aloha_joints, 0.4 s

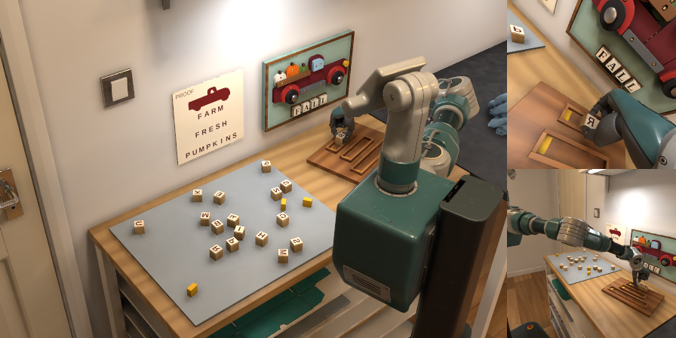R joints 91 81 -118 63 122 -31 -31, 504 -619 49, 0 -1 -100, 100 -6 0, 10, tips 14 30 125, 15 66 125, 6 45 63, -10 43 56, -22 42 51. Torso joints 683. Base. Camera -325 937 1220, 48 -64 -60, -80 -61 0
[1.587, 1.418, -2.065, 1.107, 2.131, -0.542, -0.532, 0.11, 0.014, 0.030, 0.125, 0.015, 0.066, 0.125, 0.006, 0.045, 0.063, -0.010, 0.043, 0.056, -0.022, 0.042, 0.051, 0.683, 0.000, 0.000, 0.000]

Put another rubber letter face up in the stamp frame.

[1.553, 1.430, -2.049, 1.115, 2.191, -0.499, -0.590, 0.11, 0.014, 0.029, 0.124, 0.015, 0.067, 0.125, 0.006, 0.044, 0.063, -0.010, 0.044, 0.055, -0.021, 0.042, 0.051, 0.683, 0.000, 0.000, 0.000]
